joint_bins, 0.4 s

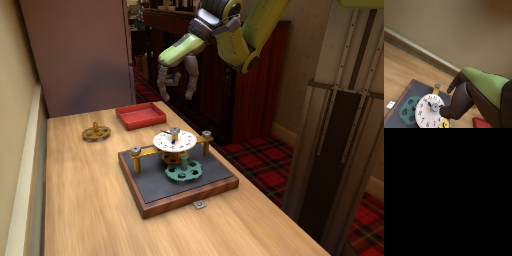R joints 2 23 129 -102 41, 438 -293 229, 0 0 -100, 81 -59 0, 23, tips 15 20 124, 15 73 125, 6 44 75, -10 41 66. Torso joints 818. Base. Camera 871 96 430, -70 -56 -44, -62 78 1

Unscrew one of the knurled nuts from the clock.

128 128 128 128 128 60 128 128 128 128 128 128 128 128 128 128 128 128 128 128 128 123
